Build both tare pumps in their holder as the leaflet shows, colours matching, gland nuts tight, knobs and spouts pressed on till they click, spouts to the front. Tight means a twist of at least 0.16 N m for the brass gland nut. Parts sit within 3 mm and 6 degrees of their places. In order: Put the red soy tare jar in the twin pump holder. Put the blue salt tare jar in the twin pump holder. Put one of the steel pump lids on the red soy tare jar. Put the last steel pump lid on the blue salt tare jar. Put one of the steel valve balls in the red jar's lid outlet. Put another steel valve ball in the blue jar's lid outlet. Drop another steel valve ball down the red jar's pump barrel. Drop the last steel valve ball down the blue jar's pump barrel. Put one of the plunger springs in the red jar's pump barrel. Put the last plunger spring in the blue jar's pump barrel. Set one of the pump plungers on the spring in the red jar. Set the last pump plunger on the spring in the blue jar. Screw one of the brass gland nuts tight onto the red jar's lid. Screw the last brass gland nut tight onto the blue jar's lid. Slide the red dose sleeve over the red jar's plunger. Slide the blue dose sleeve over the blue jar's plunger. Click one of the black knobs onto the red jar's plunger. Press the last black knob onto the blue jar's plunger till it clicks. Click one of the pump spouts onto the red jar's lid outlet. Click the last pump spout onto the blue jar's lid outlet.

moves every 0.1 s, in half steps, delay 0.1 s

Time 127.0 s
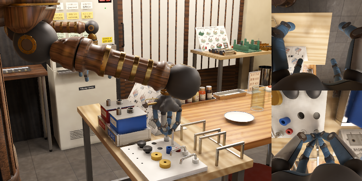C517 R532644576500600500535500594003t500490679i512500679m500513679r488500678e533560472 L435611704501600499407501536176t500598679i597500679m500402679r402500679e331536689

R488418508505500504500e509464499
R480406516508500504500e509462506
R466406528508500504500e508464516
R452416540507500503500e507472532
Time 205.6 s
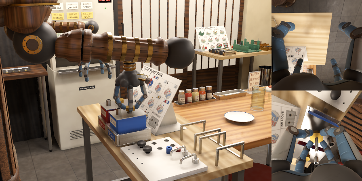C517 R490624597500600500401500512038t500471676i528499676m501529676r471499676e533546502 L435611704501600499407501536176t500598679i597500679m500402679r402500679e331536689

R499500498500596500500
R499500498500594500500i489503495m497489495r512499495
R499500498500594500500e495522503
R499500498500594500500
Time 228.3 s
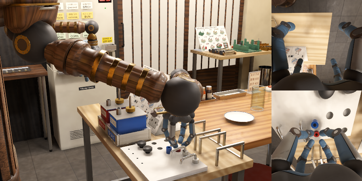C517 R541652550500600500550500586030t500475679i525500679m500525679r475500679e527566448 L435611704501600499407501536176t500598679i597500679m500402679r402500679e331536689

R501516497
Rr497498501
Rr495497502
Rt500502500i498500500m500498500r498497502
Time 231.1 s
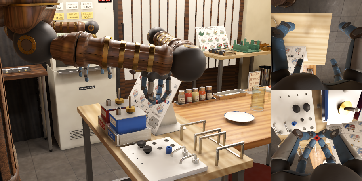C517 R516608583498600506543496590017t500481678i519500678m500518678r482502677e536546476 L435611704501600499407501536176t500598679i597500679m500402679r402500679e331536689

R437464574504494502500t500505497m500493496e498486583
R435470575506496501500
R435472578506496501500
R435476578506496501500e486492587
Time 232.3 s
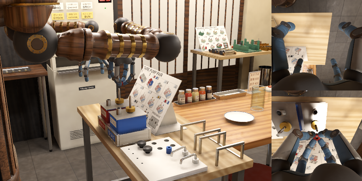C517 R478602630494599512535490593017t500481678i519500678m501518677r483502677e524543526 L435611704501600499407501536176t500598679i597500679m500402679r402500679e331536689

Rt500507496i489500494m500491495r510500495
Rt500505497i491500496m500493496r508500496
hold
R495502496
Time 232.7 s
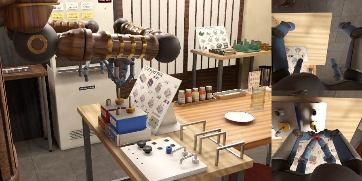C517 R478602630494599513535490593018t500481678i520500678m500519677r482502677e524543525 L435611704501600499407501536176t500598679i597500679m500402679r402500679e331536689

R494506495r508500496
R493508493
R493506493
R493506493
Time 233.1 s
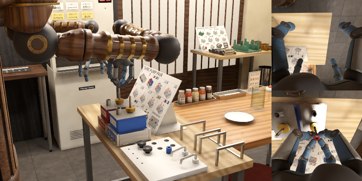C517 R477604629494599513535490593018t500481678i520500678m500519677r482502677e524545525 L435611704501600499407501536176t500598679i597500679m500402679r402500679e331536689

R492506496
R494508495
R497510495
R499508496
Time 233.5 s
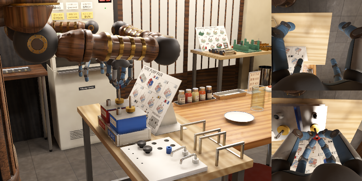C517 R476606628494599513535490593018t500481678i520500678m500519677r482502677e524546525 L435611704501600499407501536176t500598679i597500679m500402679r402500679e331536689

R500504493
R500504493
R499506496
R499508498
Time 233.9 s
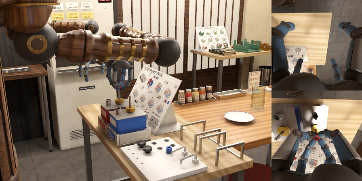C517 R476608628494599513535490593018t500481678i520500678m500519677r482502677e524547524 L435611704501600499407501536176t500598679i597500679m500402679r402500679e331536689

R498506501499500498500
R497502502496500498500
R496498505492500496500
R495500506488500493500
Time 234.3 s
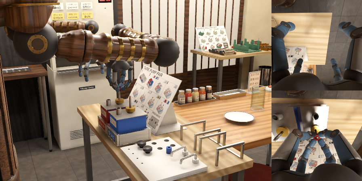C517 R476609629496599510535492594018t500481678i520500678m500519677r482502677e523546527 L435611704501600499407501536176t500598679i597500679m500402679r402500679e331536689

R495502503487500495500e481482540
R497502499487500495500
R499502496492500496500
R499504496496500498500
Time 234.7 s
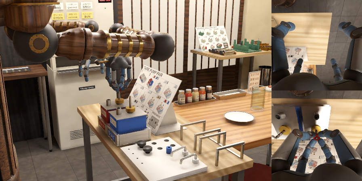C517 R476610629500600501534499594018t500481678i520500678m500519677r482502677e520543534 L435611704501600499407501536176t500598679i597500679m500402679r402500679e331536689

R499506496
R499508496
R498510497
R499510498
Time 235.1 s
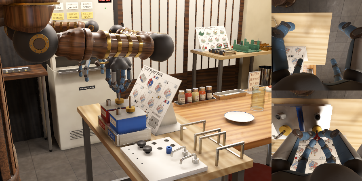C517 R476612629500600500534500594018t500481678i520500678m500519677r482502677e519544534 L435611704501600499407501536176t500598679i597500679m500402679r402500679e331536689

R499510498
R499510498
R498510497
R499508496
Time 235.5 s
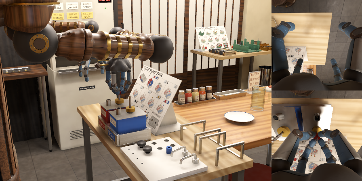C517 R476615629500600500534500594018t500481678i520500678m500519677r482502677e519546534 L435611704501600499407501536176t500598679i597500679m500402679r402500679e331536689

R501508497
R499510498t500506497m500493497
R498510497
R498510497e498500504
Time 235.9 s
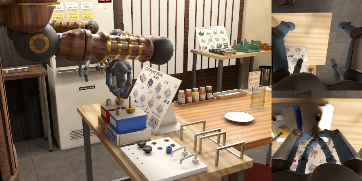C517 R476617629500600500534500594018t500481678i520500678m500519678r482502677e519547534 L435611704501600499407501536176t500598679i597500679m500402679r402500679e331536689

R499510496
R501508497
R499510498
R499510498
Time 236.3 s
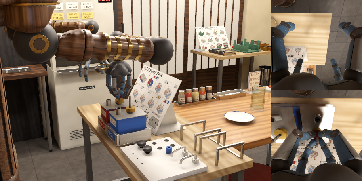C517 R476619629500600500534500594018t500481678i520500678m500519678r482502677e519548534 L435611704501600499407501536176t500598679i597500679m500402679r402500679e331536689

R498508497t500503498i495500497m500496498r505500498
Rt500501500i499500500m500499500r501500500
Rt500499500i501500500m500501500r499500500
Rt500498500i502500500m500502500r499500500
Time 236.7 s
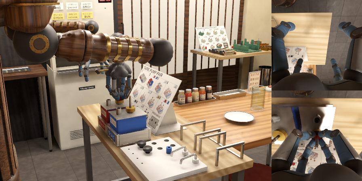C517 R476621629500600500534500594020t500480678i521500679m500520679r481502678e519549534 L435611704501600499407501536176t500598679i597500679m500402679r402500679e331536689

Rt500498499i502500499m500502499r498500499
Rt500497500i503500500m500503500r497500500
Rm500503500r497500500
Rt500498501i503500501m500503501r497499501
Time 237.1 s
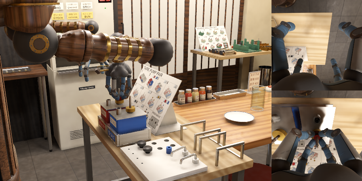C517 R476621629500600500534500594026t500477678i524500679m500523678r478502677e519549534 L435611704501600499407501536176t500598679i597500679m500402679r402500679e331536689

Rt500498500i502500500r497498501
Rt500498500m500502500r497498501
Rt500498500m500502500
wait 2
R499468498
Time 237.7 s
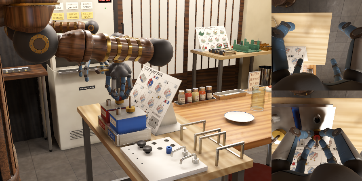C517 R476621629500600500534500594031t500474678i525500679m500526678r475500678e519549534 L435611704501600499407501536176t500598679i597500679m500402679r402500679e331536689

R501434497t500499500
R499412496t500502499i496500498m500496498r504500498e503452508
R502410489t500501500i500500501m500499500r499500500e505448504
R519424468t500502500i496500499m500497499r504500499e518462476
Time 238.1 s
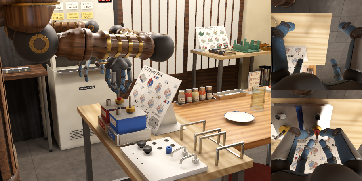C517 R476606629500600501534500594030t500475678i524500678m500524678r477500678e520539533 L435611704501600499407501536176t500598679i597500679m500402679r402500679e331536689

R539446440t500505498i492500497m500493497r508500497e530480448
R553468421500498500500t500499501i501500500m500501501r498500501e537490429
R556490411t500498501e537498419
R558502410498498501500e534504414
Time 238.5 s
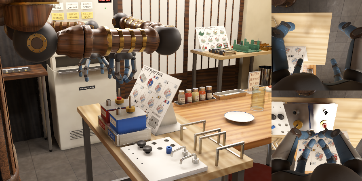C517 R485596616500600501533499594025t500477678i521500677m500522677r479500677e529536517 L435611704501600499407502536176t500598679i597500679m500402679r402500679e331536689

R556508411498498501500i503500501
R556514411498498501500
R556520411497498499500
R557524413497498499500e514516411
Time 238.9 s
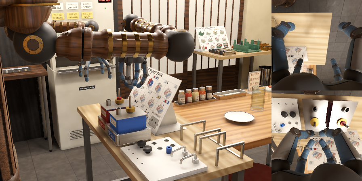C517 R497599597500600501532499595030t500475679i525500678m500525679r475500679e534540496 L435611704501600499407502536176t500598679i597500679m500402679r402500679e331536689

R555530414498498501500e510510408
R555532417500498500500
R552536416
R550540418497498499500
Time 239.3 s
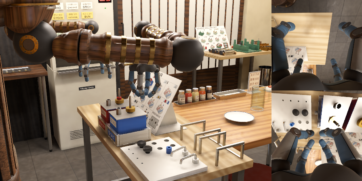C517 R510606579500600501530499595030t500475679i525500679m500525679r475500679e536544474 L435611704501600499407502536176t500598679i597500679m500402679r402500679e331536689

R550546420e492524416
R549552423500498500500e488518419
R547556427500498500500
R543562432500498500500
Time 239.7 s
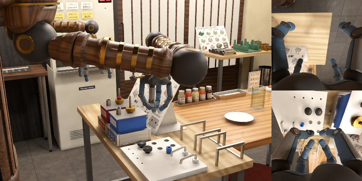C517 R521617562500600500529500596030t500475679i525500679m500525679r475500679e533549455 L435611704501600499407502536176t500598679i597500679m500402679r402500679e331536689

R539570437499498498500
R533580446499498498500
R527584458e481536465
R517576472500498500500e486530483
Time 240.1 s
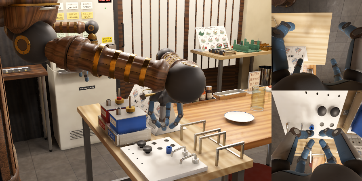C517 R530633549499600500527500596030t500475679i525500679m500525679r475500679e529558444 L435611704501600499407501536176t500598679i597500679m500402679r402500679e331536689

R509560484e491526494
R501534494
hold
hold
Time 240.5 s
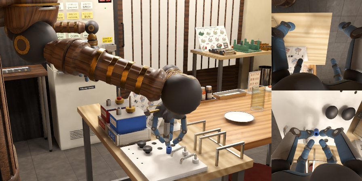C517 R531644547499600500526500596030t500475679i525500679m500525679r475500679e527561443 L435611704501600499407501536176t500598679i597500679m500402679r402500679e331536689

hold
R499522496
R501544494
R499542496
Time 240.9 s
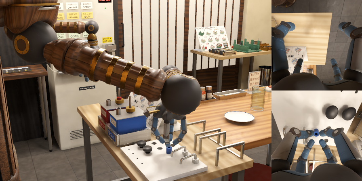C517 R531648546500600500527500596030t500475679i525500679m500525679r475500679e526564443 L435611704501600499407501536176t500598679i597500679m500402679r402500679e331536689

R501528497
R499514498
R498504497
hold
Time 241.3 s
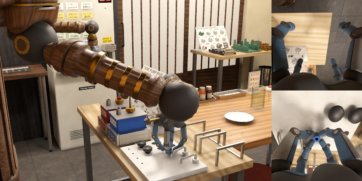C517 R532653546500600500526500596030t500475679i525500679m500525679r475500679e526566443 L435611704501600499407501536176t500598679i597500679m500402679r402500679e331536689

Rt500502500i498500500m500498500r502500500
R499498498t500508500i492500500m500492500r508500500
Rt500502499i499500499m500498499r502500499
Rt500504498i493500497m500493497r507500497
